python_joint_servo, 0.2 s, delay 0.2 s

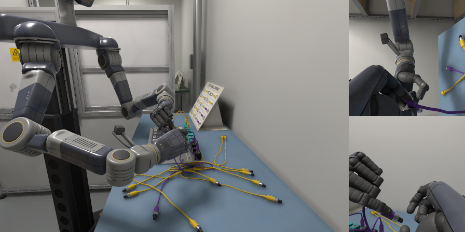R joints 55 46 -67 54 134 -68 -61, 565 -190 148, 3 87 -49, 74 31 59, 11, tips 17 29 106, 18 65 108, 6 43 74, -10 41 65, -21 39 60. L joints -19 32 -9 78 55 -58 -104, 539 -163 172, 65 -46 -61, 39 89 -25, 1, tips 15 -36 124, 16 -59 126, 7 -45 62, -10 -43 56, -22 -42 50. Torso joints 669. Base. Camera 715 -768 405, -25 93 -26, 97 26 -1
right.servo_j([0.960, 0.799, -1.168, 0.939, 2.347, -1.187, -1.067])
right.gripper.move(0.011)
right.move_thumb(0.017, 0.029, 0.106)
right.move_index(0.018, 0.065, 0.108)
right.move_middle(0.006, 0.043, 0.074)
right.move_ring(-0.010, 0.041, 0.065)
right.move_little(-0.021, 0.039, 0.060)
left.servo_j([-0.340, 0.553, -0.155, 1.362, 0.964, -1.007, -1.810])
left.gripper.move(0.001)
left.move_thumb(0.015, -0.036, 0.124)
left.move_index(0.016, -0.059, 0.126)
left.move_middle(0.007, -0.045, 0.062)
left.move_ring(-0.010, -0.043, 0.056)
left.move_little(-0.022, -0.042, 0.050)
torso.move(0.669)
base.move(0.000, 0.000, 0.000)

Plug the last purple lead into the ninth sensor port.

right.servo_j([1.139, 0.898, -1.275, 1.077, 2.145, -1.053, -0.953])
right.gripper.move(0.010)
right.move_index(0.018, 0.066, 0.107)
right.move_ring(-0.010, 0.041, 0.066)
left.servo_j([-0.326, 0.546, -0.146, 1.436, 0.793, -1.045, -1.577])
left.gripper.move(0.000)
left.move_thumb(0.016, -0.048, 0.120)
left.move_index(0.017, -0.047, 0.122)
left.move_ring(-0.010, -0.042, 0.056)
left.move_little(-0.021, -0.042, 0.051)
torso.move(0.670)
